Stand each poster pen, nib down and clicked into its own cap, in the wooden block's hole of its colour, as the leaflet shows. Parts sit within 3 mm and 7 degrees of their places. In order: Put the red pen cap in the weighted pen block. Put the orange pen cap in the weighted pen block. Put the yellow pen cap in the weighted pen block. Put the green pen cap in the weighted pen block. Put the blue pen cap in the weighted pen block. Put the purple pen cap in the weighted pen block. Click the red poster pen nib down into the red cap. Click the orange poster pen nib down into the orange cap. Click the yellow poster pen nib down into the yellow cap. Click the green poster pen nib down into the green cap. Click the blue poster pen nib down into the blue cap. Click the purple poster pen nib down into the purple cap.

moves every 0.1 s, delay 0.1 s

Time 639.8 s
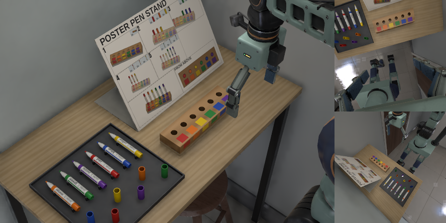C545 R550689451501600500567500575138e582605371

hold
R497502498
R493505496501500501460
R484510492501500502460
R474515488502500503460
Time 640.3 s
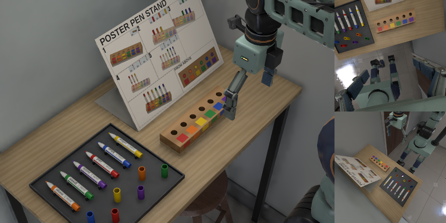C545 R547691449499600501567500575128e582605370

R465520483503500503460
R459523479504500504460
R457525479504500505460
R457526479503500505460
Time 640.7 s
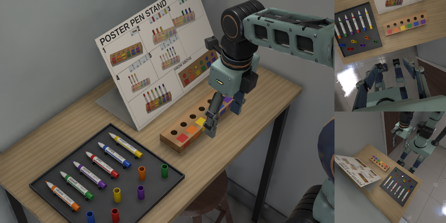C545 R530701441495600506567499575071e583605369

R457526479503500505466
R457525479504500505500
R458525479504500505500
R457525478503500505500
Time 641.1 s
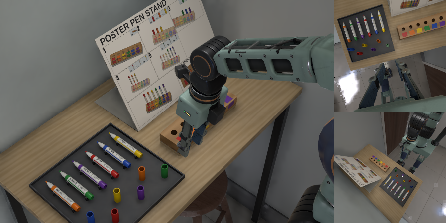C545 R513711433489599511567499574037e580604371

R457525479503499505500
R457525479503499505500
R457525479503500506500
R457525479503500506500
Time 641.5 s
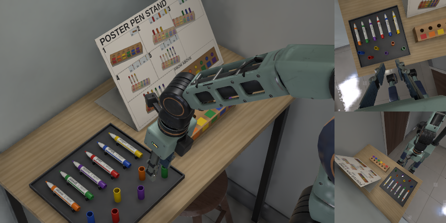C545 R493724423482597516567499575037e567604376

R458526479504500505500
R459526480504500505500
R465524482503499505500
R473521486
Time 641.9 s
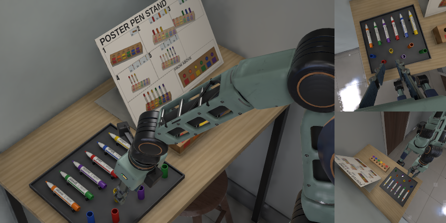C545 R477733416477595521566499575037e556606380

R483515492501500502500
R493509498
R498504500
hold
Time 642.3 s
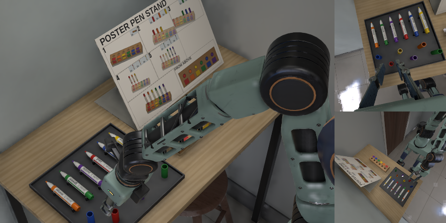C545 R471739413475594523566500575037e546609381

hold
R500500500
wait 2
R500505500
R501510500
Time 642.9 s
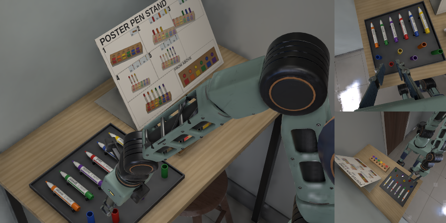C545 R471739413475594523566500575037e546609381

R501516501
R501519501
R500517500
R500511500
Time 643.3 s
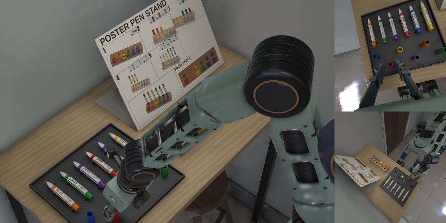C545 R472747413475594523566500575037e541611381

R500505500
hold
hold
R500500500500500500462
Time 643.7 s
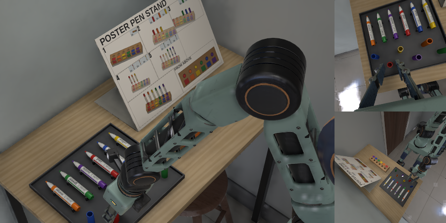C545 R471749413475594523566500575037e538612381

hold
hold
hold
hold
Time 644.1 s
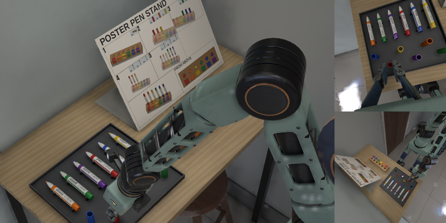C545 R471749413475594523566500575017e538612381

hold
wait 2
R500495500
R501490501
R503484506
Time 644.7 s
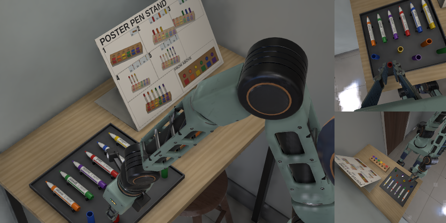C545 R471747413475594523566500575017e539611381

R507480512
R512477522
R517478530
R520480536
